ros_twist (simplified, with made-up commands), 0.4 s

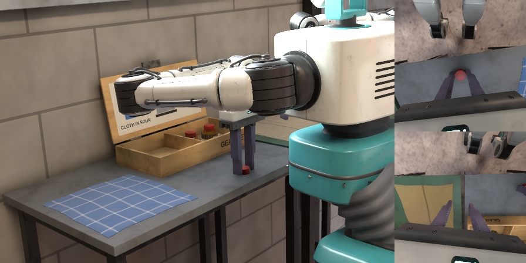R 407 -187 103, 18 0 -98, -1 100 0, 52. L 339 62 15, 1 0 -100, -17 98 0, 38. Base. Camera -669 920 486, 78 -56 -27, -59 -81 -5

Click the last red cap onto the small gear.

right_twist: {linear: {x: 0.000, y: 0.000, z: 0.000}, angular: {x: 0.00, y: 0.00, z: 0.00}}
right_gripper: {position: 0.052}
left_twist: {linear: {x: 0.002, y: -0.001, z: 0.015}, angular: {x: 0.00, y: 0.00, z: 0.00}}
left_gripper: {position: 0.000}
cmd_vel: {linear: {x: 0.000, y: 0.000}, angular: {z: 0.000}}
